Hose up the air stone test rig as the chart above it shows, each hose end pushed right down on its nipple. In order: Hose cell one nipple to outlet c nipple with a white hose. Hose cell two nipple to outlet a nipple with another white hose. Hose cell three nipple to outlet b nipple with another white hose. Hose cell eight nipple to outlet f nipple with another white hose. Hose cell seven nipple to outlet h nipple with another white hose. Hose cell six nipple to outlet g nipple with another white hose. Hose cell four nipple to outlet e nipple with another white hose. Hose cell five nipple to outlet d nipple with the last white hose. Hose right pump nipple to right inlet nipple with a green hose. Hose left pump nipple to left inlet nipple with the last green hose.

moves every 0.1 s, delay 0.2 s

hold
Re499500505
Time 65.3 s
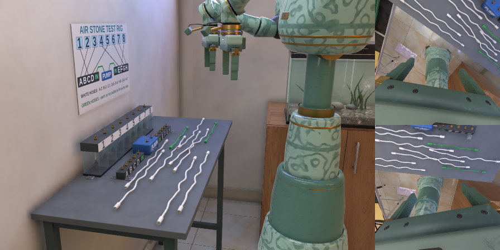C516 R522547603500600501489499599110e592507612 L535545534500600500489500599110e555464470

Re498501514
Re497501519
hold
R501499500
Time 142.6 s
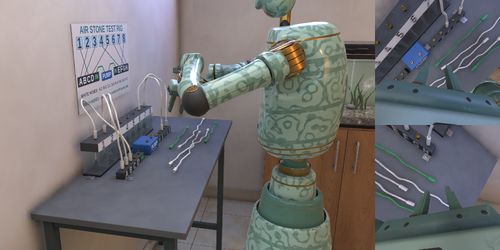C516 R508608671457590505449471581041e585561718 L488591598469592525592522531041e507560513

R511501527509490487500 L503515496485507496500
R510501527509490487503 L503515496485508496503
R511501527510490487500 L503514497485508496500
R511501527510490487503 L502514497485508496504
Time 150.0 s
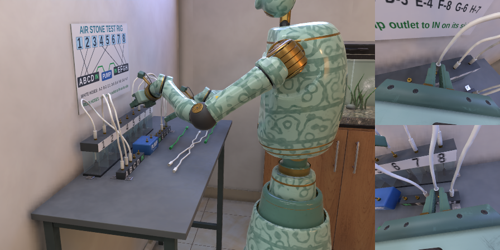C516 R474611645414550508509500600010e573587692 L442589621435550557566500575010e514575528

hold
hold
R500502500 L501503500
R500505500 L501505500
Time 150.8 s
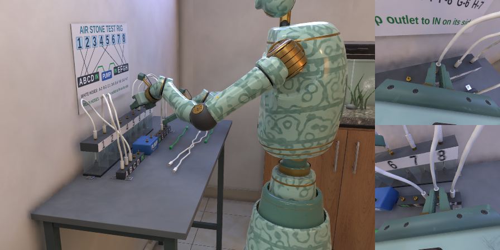C516 R472613645414550508509500600010e573588691 L442591621435550557566500575010e514576528

R500514500e500501499 L500514500
R500515500500500499500e501502498 L500516500
R500514500 L500515500
hold
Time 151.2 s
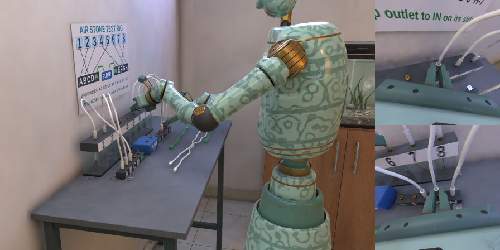C516 R473616645413548508509500600010e573588690 L442593621434548558566500575010e515578528

hold
L500510500498500498500
R500507500 L500508500
R500503500 L500504500
R500501500500500497512 L500502500498500498512
L500501500
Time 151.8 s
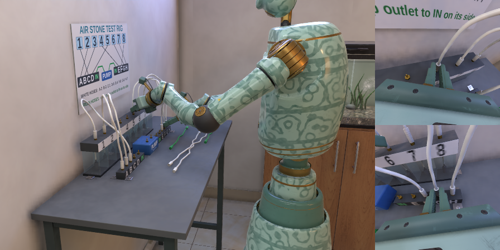C516 R473616645412547508509500600010e573589690 L442594621434548558566500575010e516578528

hold
hold
R503498500 L503498498
R507497500 L505497495
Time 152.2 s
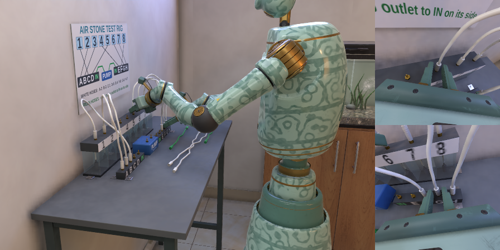C516 R472617645414550508509500600022e573589690 L442594621435550557566500575022e515578529

R512496499 L512494489
R517494498501499499500 L520489482498501499500
R520493497502497497500 L527484476496502499500e501497471
R519494498503496495500 L532480472495503499500
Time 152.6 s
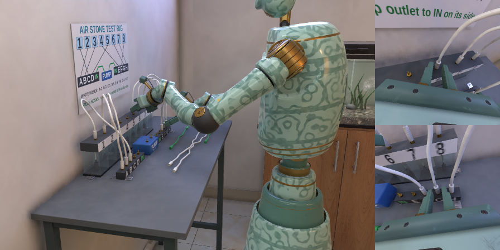C516 R475616645414550508509500600022e575589691 L444593619435550557566500575022e516579526

R517494498504496494500 L536478469493504498500
R518493498505495493500e500492509 L538478467492505497500
R520491497506494492500e499491511 L539482466491506497500
R523490497507492491500 L540487465489506497500
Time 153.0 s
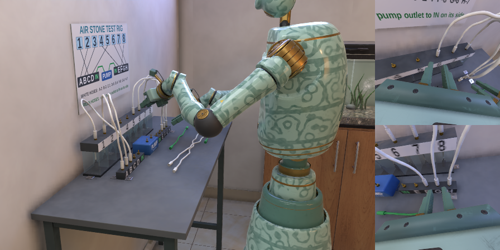C516 R483613644416555506504495600022e578588694 L457585607438555556569504572022e517577513

R525489497507491489503 L539493465487507497503
R526488498508491488500 L537498465485508496500
R524491499509490487503 L530503468484509495503
R520495502510490486500 L520508473484509495500
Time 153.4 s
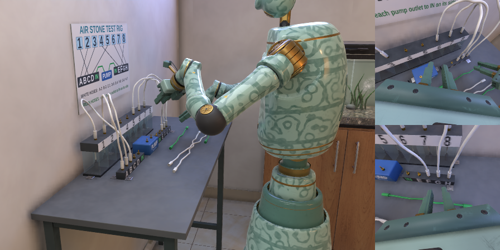C516 R493609643424564503492486599025e578584699 L474579593445565552575512565025e518570499

R516499504509490486503 L511513478484509496503
R513501505509490486500 L505516481484509496500
R513502506509489486504 L502516482484509495503
R513502507509489486500 L501516482484509495500
